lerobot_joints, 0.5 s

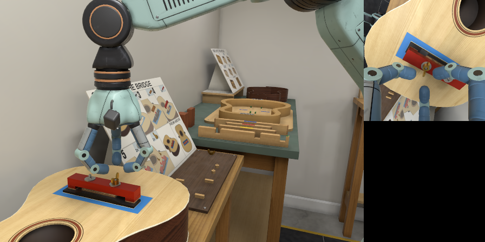R joints -24 24 76 -5 70 23, 499 215 141, -1 0 -100, 100 3 -1, 31, tips 0 -23 132, 20 12 132, -20 12 132. Torso joints 154. Base. Camera 225 628 354, 33 -91 -24, -94 -35 2
{"j1.pos": -23.7, "j2.pos": 23.8, "j3.pos": 76.4, "j4.pos": -4.7, "j5.pos": 69.8, "j6.pos": 23.5, "grip.pos": 21, "thumb_x.pos": 0.0, "thumb_y.pos": -23.2, "thumb_z.pos": 132.3, "index_x.pos": 20.2, "index_y.pos": 11.5, "index_z.pos": 132.2, "middle_x.pos": -20.2, "middle_y.pos": 11.7, "middle_z.pos": 132.2, "t1.pos": 153.9, "forward.pos": 0.0, "left.pos": 0.0, "turn_left.pos": 0.0}

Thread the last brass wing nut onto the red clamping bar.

{"j1.pos": -12.7, "j2.pos": 16.3, "j3.pos": 85.8, "j4.pos": -2.4, "j5.pos": 67.0, "j6.pos": 7.9, "grip.pos": 22, "thumb_x.pos": 0.0, "thumb_y.pos": -23.4, "thumb_z.pos": 132.7, "index_x.pos": 20.1, "index_y.pos": 11.9, "index_z.pos": 132.7, "middle_x.pos": -20.3, "middle_y.pos": 11.9, "middle_z.pos": 132.6, "t1.pos": 153.9, "forward.pos": 0.2, "left.pos": 0.1, "turn_left.pos": 0.0}
